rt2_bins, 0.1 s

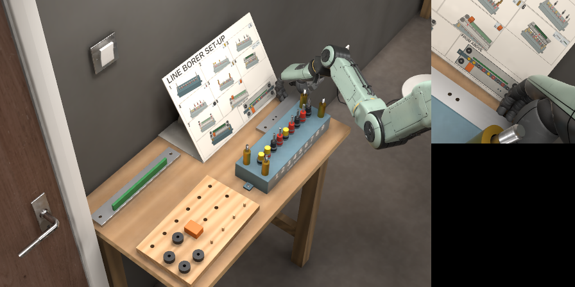R 583 -400 22, 0 0 -100, 99 -17 0, 44, tips 19 24 149, 31 87 150, 8 88 150, -13 49 72. Base. Camera 71 1035 1426, 33 -59 -73, -87 -49 0

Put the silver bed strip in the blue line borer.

0 128 128 136 128 128 128 190 128 128 128 128 128 128 128 128 128 128 128 126 128 128 128
